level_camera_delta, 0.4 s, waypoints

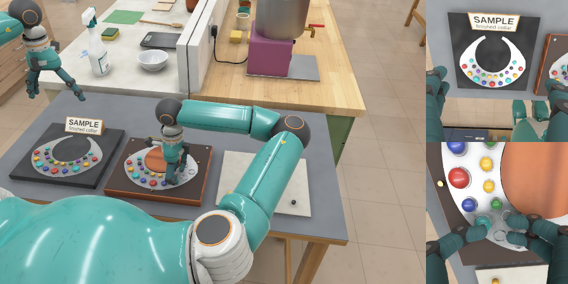R -106 713 638, 0 100 0, 21 0 98, 22, tips 0 -20 129, 12 19 131, -12 19 131. L -454 526 785, 0 100 0, 99 0 -15, 126, tips 0 75 145, 12 -74 147, -12 -74 147. Base. Camera 757, 0 67 74, 100 0 0

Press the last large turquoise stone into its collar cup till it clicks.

R500514500500500500501t500499501i500501500m500500500 L500500500 B500500500
